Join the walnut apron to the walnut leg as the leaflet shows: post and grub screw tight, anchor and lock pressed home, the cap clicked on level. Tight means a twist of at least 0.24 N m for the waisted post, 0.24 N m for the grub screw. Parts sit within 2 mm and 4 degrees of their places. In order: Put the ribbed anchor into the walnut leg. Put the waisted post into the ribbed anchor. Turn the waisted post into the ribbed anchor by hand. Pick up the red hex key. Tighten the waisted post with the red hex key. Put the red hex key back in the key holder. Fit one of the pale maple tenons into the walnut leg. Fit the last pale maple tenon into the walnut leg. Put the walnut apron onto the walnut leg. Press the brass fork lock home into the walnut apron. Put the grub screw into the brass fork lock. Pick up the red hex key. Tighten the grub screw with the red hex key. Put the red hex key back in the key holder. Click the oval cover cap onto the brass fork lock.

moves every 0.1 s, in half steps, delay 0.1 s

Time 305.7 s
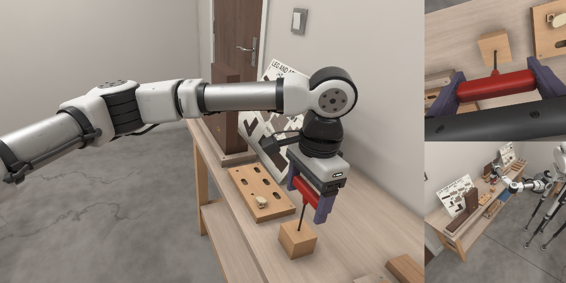C531 R544589348500600501471499596083e456543363

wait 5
R499498497
hold
hold
R500500500
R500504500
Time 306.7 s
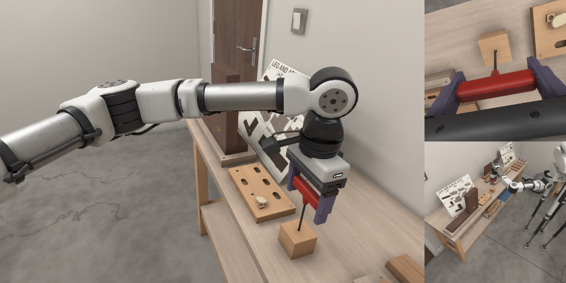C531 R544589348500600501471499596083e456543363

R500512500
R498526499
R498540499
R498544499
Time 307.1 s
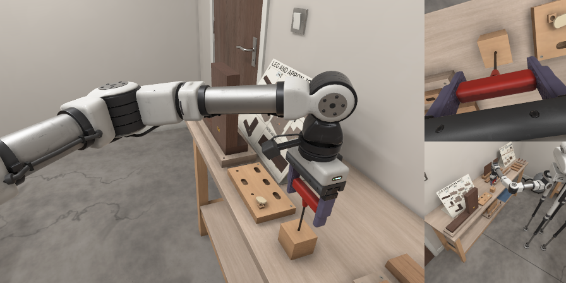C531 R544592348500600501471499596083e456544363

R498534499
R499520497
hold
hold
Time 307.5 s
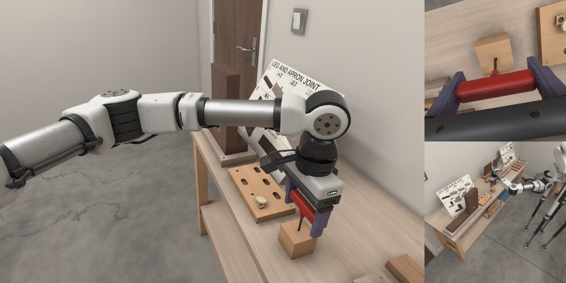C531 R544599348501600501471499596083e455548363

R498500499499500502500
hold
R498500499500500500512
hold
hold
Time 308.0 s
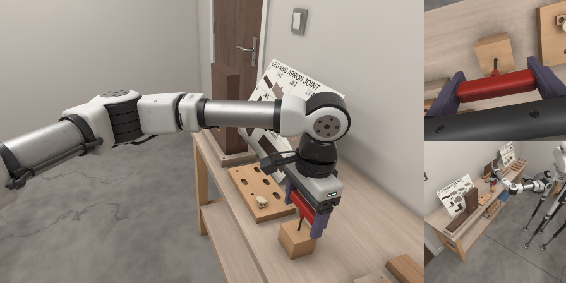C531 R544599348501600502471499596083e455548363

R500500500
R500496500
R500490500
R500474500
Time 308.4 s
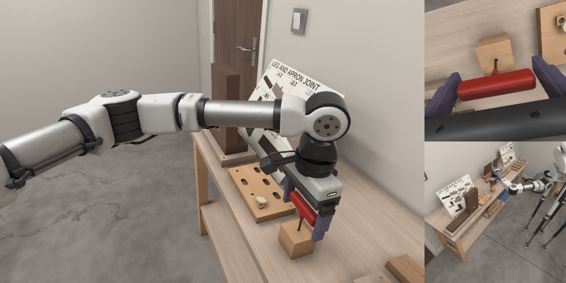C531 R544598348500600501471499596095e455548363

R502458501
R502448501
R500446500
R500452500
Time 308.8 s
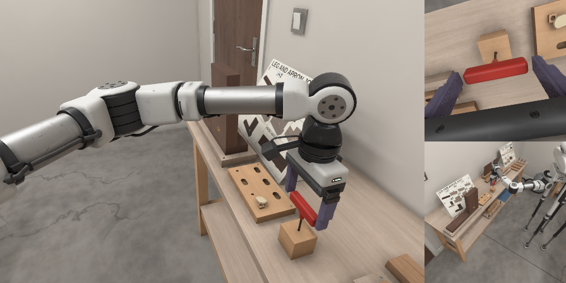C531 R544590348501600501471499596095e456544363

R500466500
R500482500
hold
hold
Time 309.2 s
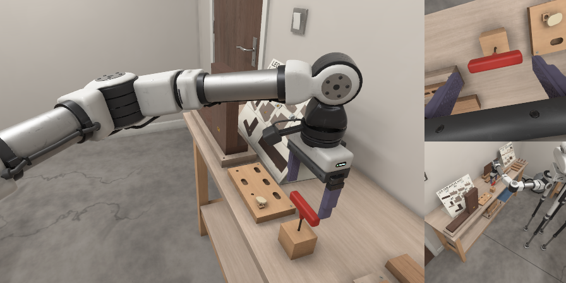C531 R544583348501600501471499596095e456539363

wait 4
R500502500
hold
hold
hold
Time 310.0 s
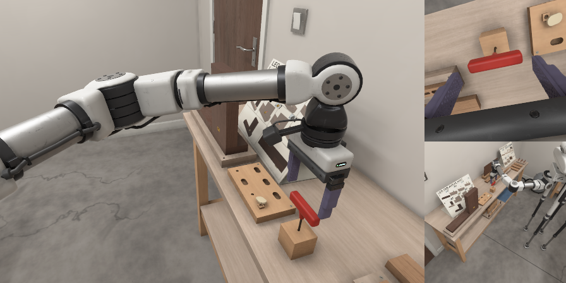C531 R544584348500600501471499596095e456540363

R496500509500492500460
R490500522500484500460
R481498544500468500460
R472500562500454500500
R464504578497438501460
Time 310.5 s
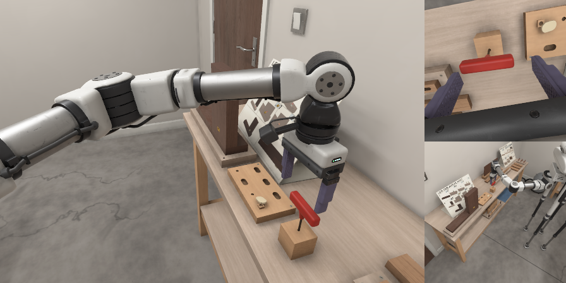C531 R542584352500600501460499592087e454540364

R461510586496424500460e457514518
R466520579489414502471e465524512
R472532567483408504500e476528508
R480542552480408507500e486532503
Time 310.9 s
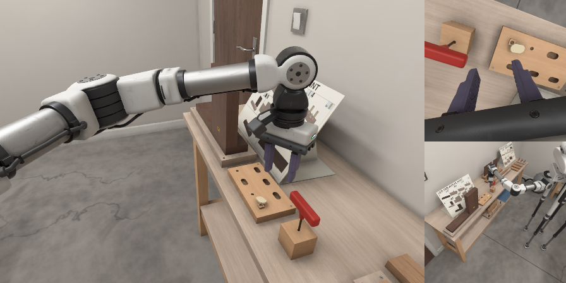C531 R534586369500600497419502559037e445542367

R484548543479410509500
R488548536478416513500
R490544531480424514500
R493546519486442514500
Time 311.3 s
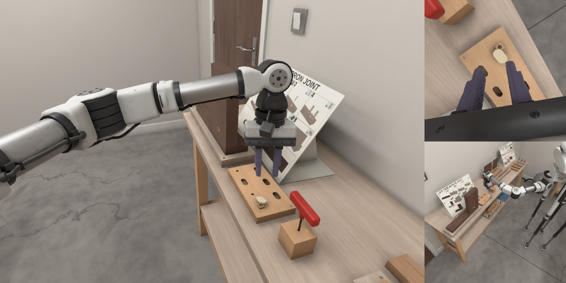C531 R530596379500598479400499491029e444550367

R495546509490460509500
R498540499496480505500
R499528497499492502500
R500514496
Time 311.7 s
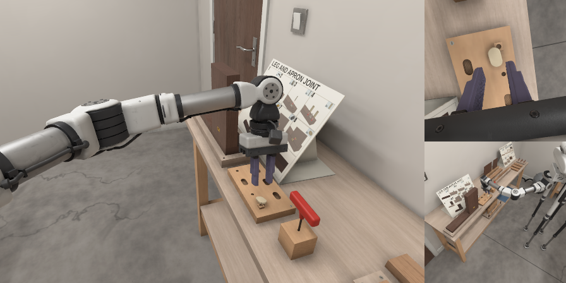C531 R529604381501596473406492467029e444554367

hold
hold
hold
R501510496
R500522494498500499500
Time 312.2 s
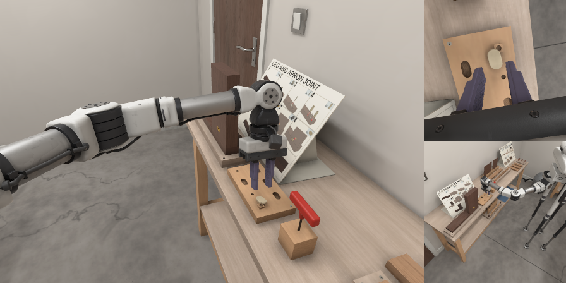C531 R529606381501596474406492466029e444555367

R500534489
R500538489
R500534489
R500522494
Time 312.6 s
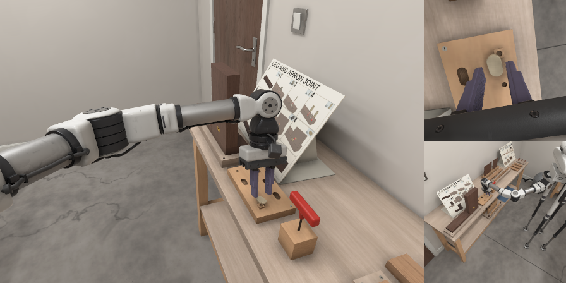C531 R529613378501596473406492466029e443559366

R501512498
hold
hold
hold
